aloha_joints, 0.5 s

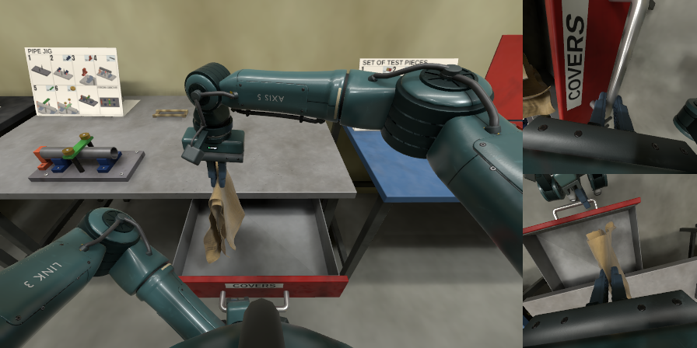R joints 98 -3 -97 68 -79 83 -110, 480 96 991, 1 7 -100, 0 100 7, 7. L joints 61 7 -131 111 -163 101 42, 309 65 726, 66 19 -73, -74 0 -67, 14. Torso joints 399. Base. Head 0 41. Camera 114 0 1334, 75 0 -66, 0 -100 0
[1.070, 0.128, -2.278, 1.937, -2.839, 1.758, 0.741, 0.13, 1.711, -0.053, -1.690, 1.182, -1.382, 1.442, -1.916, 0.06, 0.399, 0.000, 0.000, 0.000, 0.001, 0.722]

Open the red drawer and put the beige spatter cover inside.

[1.063, 0.123, -2.280, 1.940, -2.833, 1.753, 0.738, 0.00, 1.703, -0.053, -1.695, 1.185, -1.389, 1.433, -1.914, 0.05, 0.398, 0.000, 0.000, 0.000, 0.000, 0.722]
